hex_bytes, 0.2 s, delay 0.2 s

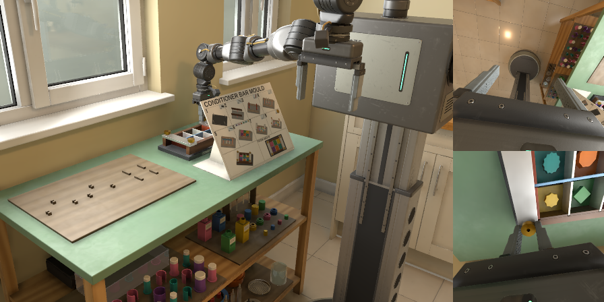R -88 607 1848, 0 100 0, -57 0 -82, 27. L 213 240 870, 0 100 0, -76 0 65, 110. Base. Camera 693, 1 38 92, 100 -2 0

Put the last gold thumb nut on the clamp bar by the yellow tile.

800800800800800897FFF800800800800800800000800800800
